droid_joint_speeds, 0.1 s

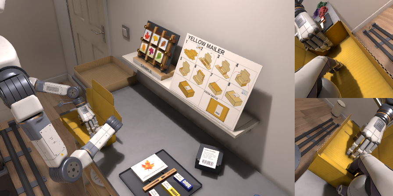R joints 7 27 -27 96 62 -74 -71, 395 -131 852, 2 0 -100, -4 100 0, 3, tips 15 37 124, 19 56 125, 5 56 125, -12 57 121, -28 55 110. L joints 17 28 -51 93 61 -57 -54, 388 44 836, 1 -2 -100, -3 100 -2, 96, tips 16 9 123, 21 -106 124, 4 -107 126, -13 -107 121, -28 -105 102. Torso joints 870. Base. Camera -53 -1118 1899, 49 65 -58, 79 -61 -1

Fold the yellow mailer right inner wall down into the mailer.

[0.00, -0.01, -0.01, -0.03, 0.00, 0.02, -0.02, 1.00, 0.000, 0.000, 0.000, 0.000, 0.000, 0.000, 0.000, 0.000, 0.000, 0.000, 0.000, 0.000, 0.000, 0.000, 0.000, 0.00, 0.00, 0.00, 0.01, 0.00, 0.00, 0.00, 0.11, 0.000, 0.000, 0.000, 0.000, 0.000, 0.000, 0.000, 0.000, 0.000, 0.000, 0.000, 0.000, 0.000, 0.000, 0.000, 0.000, 0.000, 0.000, 0.00]
